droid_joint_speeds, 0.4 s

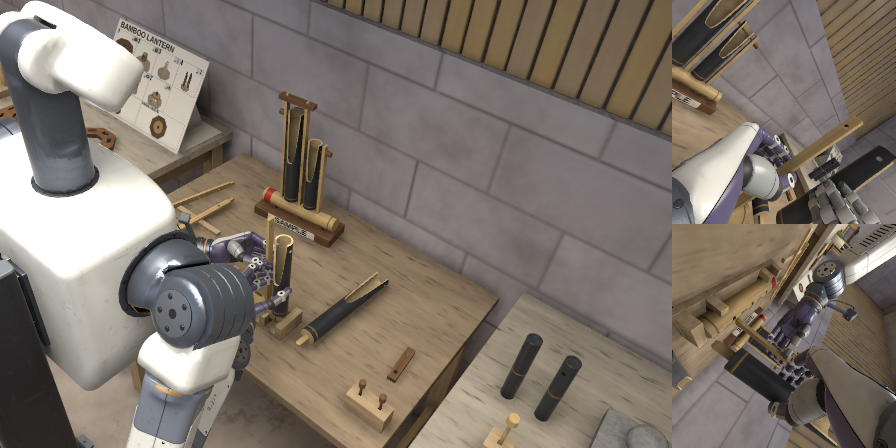R joints -29 3 -24 115 -44 1 -57, 425 -51 200, 97 -23 -1, 22 97 -5, 32, tips 17 24 126, 21 72 127, 3 71 127, -12 80 122, -28 82 109. L joints 5 29 -39 87 -22 27 136, 476 26 188, -1 -100 4, -100 1 -4, 12, tips 16 -33 124, 21 -60 126, 4 -59 125, -12 -68 122, -28 -70 109. Torso joints 786. Base. Camera -249 -607 1133, 64 41 -65, 61 -79 10

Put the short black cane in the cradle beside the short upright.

[0.00, 0.00, 0.00, 0.00, 0.00, 0.00, 0.00, 0.82, 0.000, 0.000, 0.000, 0.000, 0.000, 0.000, 0.000, 0.000, 0.000, 0.000, 0.000, 0.000, 0.000, 0.000, 0.000, -0.02, -0.08, 0.03, -0.15, 0.00, 0.09, -0.08, 1.00, 0.000, 0.000, 0.000, 0.000, 0.000, 0.000, 0.000, 0.000, 0.000, 0.000, 0.000, 0.000, 0.000, 0.000, 0.000, 0.000, 0.000, 0.000, 0.000]
